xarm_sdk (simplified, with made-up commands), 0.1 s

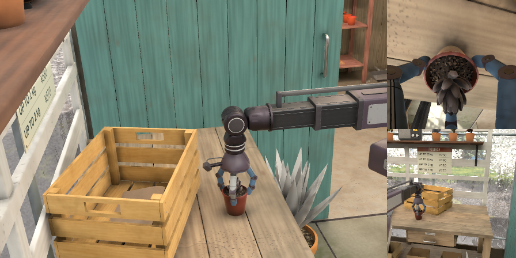R 344 576 65, 1 0 -100, 72 -69 0, 71, tips 0 -44 146, 39 21 147, -37 20 147. Camera -646 1299 844, 78 -46 -41, -53 -84 -6
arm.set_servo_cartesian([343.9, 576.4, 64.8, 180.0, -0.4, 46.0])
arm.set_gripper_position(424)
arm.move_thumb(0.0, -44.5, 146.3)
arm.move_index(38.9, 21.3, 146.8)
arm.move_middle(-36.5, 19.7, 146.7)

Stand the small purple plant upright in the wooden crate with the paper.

arm.set_servo_cartesian([344.0, 576.7, 68.3, 180.0, -0.4, 46.0])
arm.set_gripper_position(336)
arm.move_thumb(0.0, -40.7, 145.7)
arm.move_index(30.8, 18.3, 145.8)
arm.move_middle(-28.4, 17.3, 145.6)
